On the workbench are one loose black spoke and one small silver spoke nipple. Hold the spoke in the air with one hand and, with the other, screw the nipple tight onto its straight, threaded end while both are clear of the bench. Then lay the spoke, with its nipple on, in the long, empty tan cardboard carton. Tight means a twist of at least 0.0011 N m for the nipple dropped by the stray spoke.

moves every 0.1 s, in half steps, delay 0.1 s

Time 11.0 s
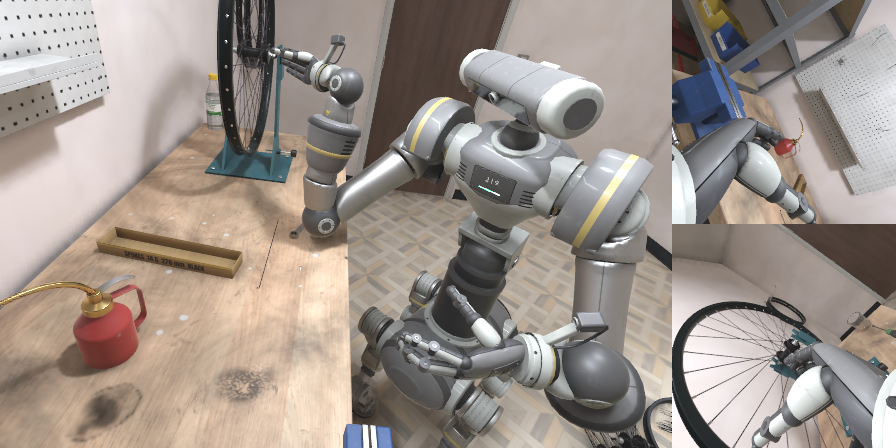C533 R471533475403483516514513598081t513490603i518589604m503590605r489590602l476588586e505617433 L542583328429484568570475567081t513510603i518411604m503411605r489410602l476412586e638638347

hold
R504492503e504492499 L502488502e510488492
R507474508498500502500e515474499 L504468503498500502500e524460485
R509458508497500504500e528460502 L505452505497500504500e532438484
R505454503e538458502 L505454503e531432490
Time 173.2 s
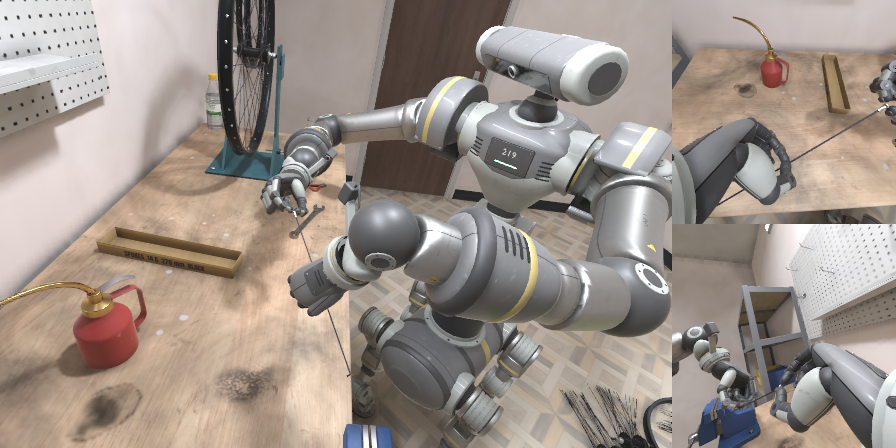C533 R492581376538534414427453450003t515528591i515551592m506537559r491535552l482534547e505584503 L506593348519574564585455526000t515467590i517457592m505463557r492466551l482466547e595566328

Rm500500502l500500501
Rl500500501
Rr500500501
R498500500492492521500
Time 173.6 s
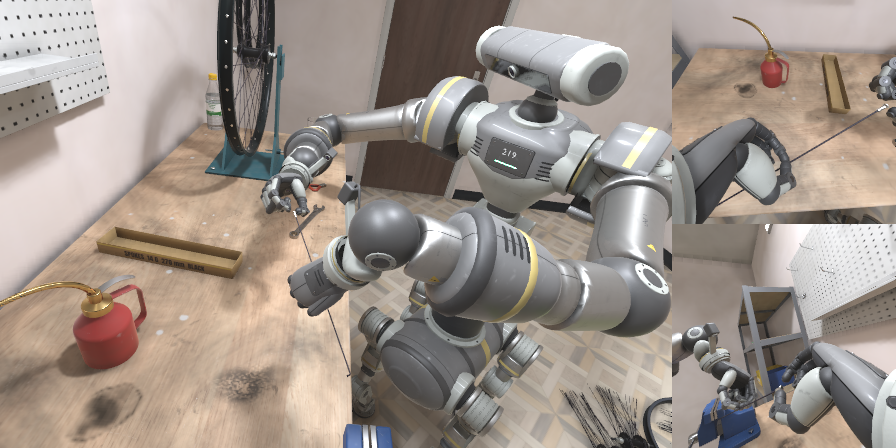C533 R492581376538534414427453450005t514527591i515552592m506537562r491535554l481534548e505584503 L506593348519574564585455526000t515467590i517457592m505463557r492466551l482466547e595566328

R498498500476478558500r500499501
R498498500466468585500
R500500498462464592500
R502498498462462594500
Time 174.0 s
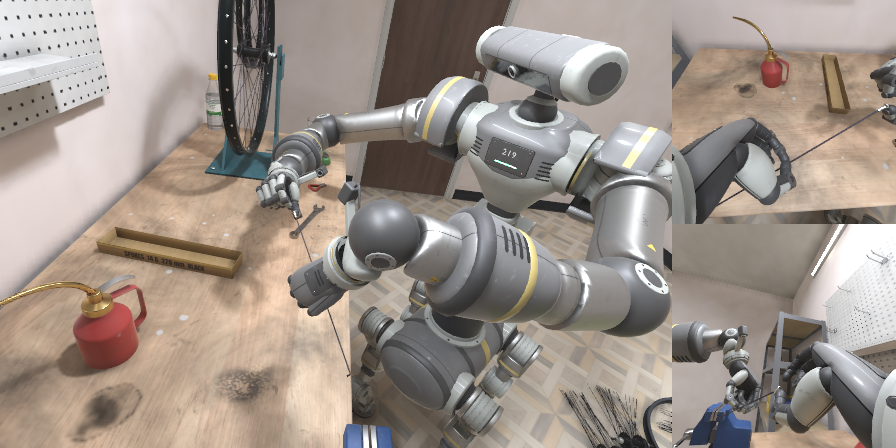C533 R492580376537534413468417454005t514527591i515552592m506537562r491534555l481534549e503584500 L506593348519574564585455526000t515467590i517457592m505463557r492466551l482466547e595566328

R504498501462462592500
R504498501462464592500
R504500501462464592500
R504498501464462593500
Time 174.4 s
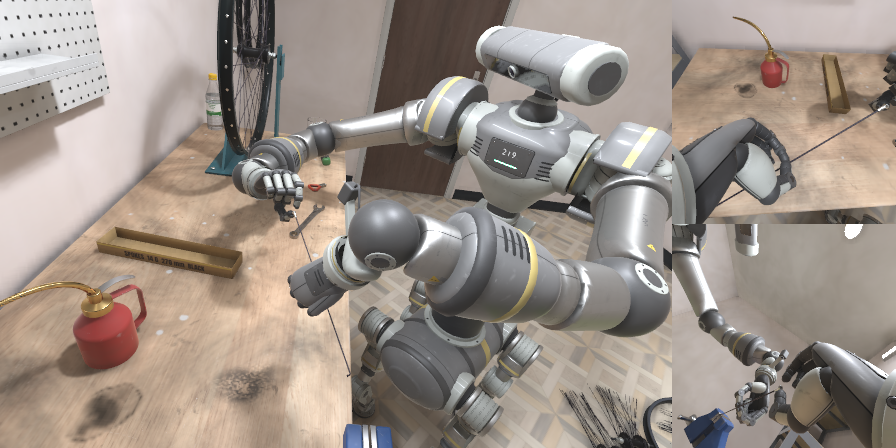C533 R492580376537533413542411484005t514527591i515552592m506537562r491534555l481534549e499586487 L506593348519574564585455526000t515467590i517457592m505463557r492466551l482466547e595566328

R504498501464464593500
R504500501462464592500
R502500502462464592500
R502500502464464593500
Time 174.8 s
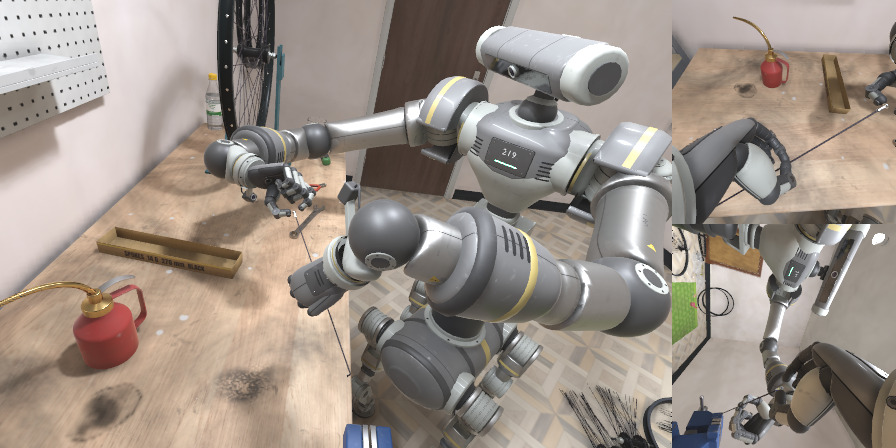C533 R493580376537533413589462524005t514527591i515552592m506537562r491534555l481534549e495583473 L506593348519574564585455526000t515467590i517457592m505463557r492466551l482466547e595566328

R502500500464464593500
R504500501462464592500
R502502500462464592500
R500502502464464595500
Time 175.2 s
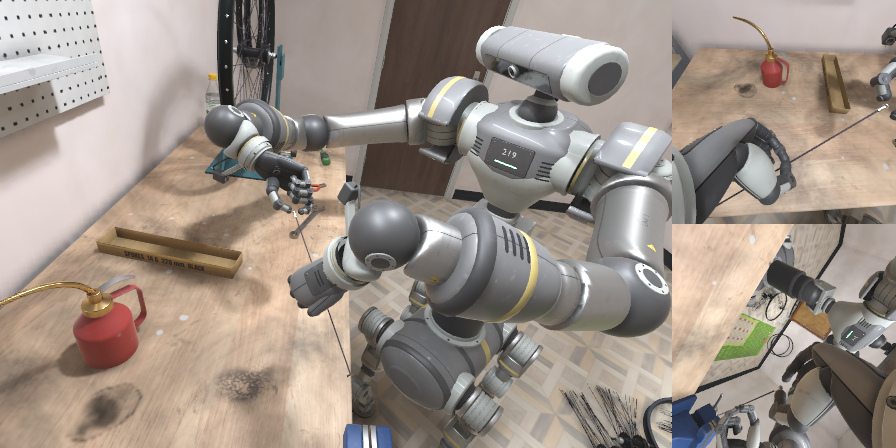C533 R493580377538533414579536549005t514527591i515552592m506537562r491534555l481534549e493577468 L506593348519574564585455526000t515467590i517457592m505463557r492466551l482466547e595566328

R500502502462464594500
R500502502462464592500
R500502502462466592500
R498502500462466592500
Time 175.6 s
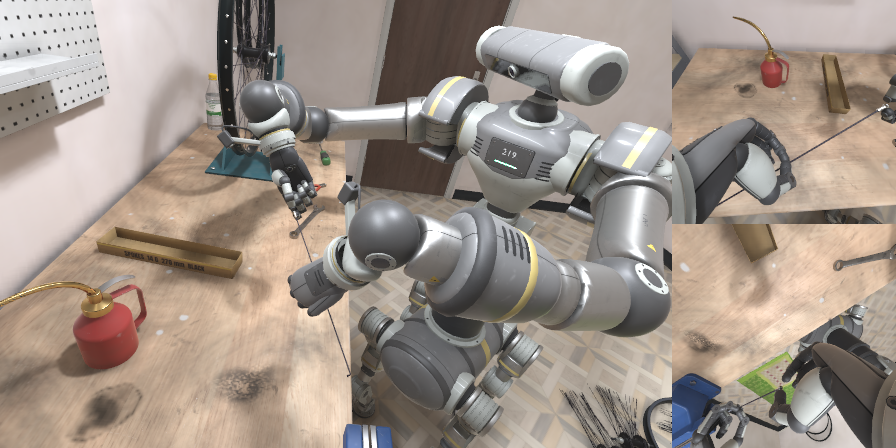C533 R493581377538534414518589543005t514527591i515552592m506537562r491534555l481534549e492573473 L506593348519574564585455526000t515467590i517457592m505463557r492466551l482466547e595566328

R498502500462464592500
R498502500462464592500e512496560
R498502500462464592500
R498502502462464592500
